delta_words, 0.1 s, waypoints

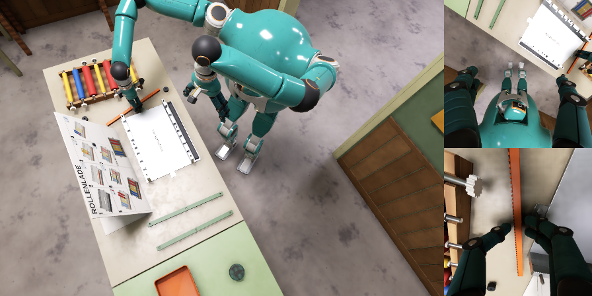R -340 1123 715, 0 100 0, 70 0 -72, 22, tips 0 -20 146, 12 19 147, -12 19 147. L -4 748 485, 0 100 0, -84 0 55, 126, tips 0 75 145, 12 -74 147, -12 -74 147. Base. Camera 1147, 6 91 41, 100 -7 0

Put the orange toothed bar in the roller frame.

R down 6 tipaway 0t500501500i500500500m500499500 L up 1 away 1 tipaway 0 B500500500
